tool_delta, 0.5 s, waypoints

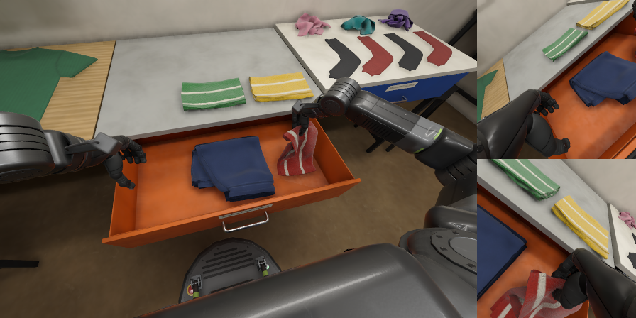R 232 495 435, 2 99 -15, -24 15 96, 4, tips 3 29 123, 21 46 124, 3 50 127, -12 49 123, -28 88 110. L -242 388 199, 13 98 -14, 5 -15 -99, 61, tips 15 -9 124, 21 -85 125, 4 -85 125, -12 -85 121, -28 -87 109. Base. Head -14 52. Camera 652, 3 85 52, 100 -3 0

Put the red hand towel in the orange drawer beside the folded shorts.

R499536579482500500496t516542481i496480488m502485491r501493497l500501500 L500500500500500500499t500500500m500500500l500500500
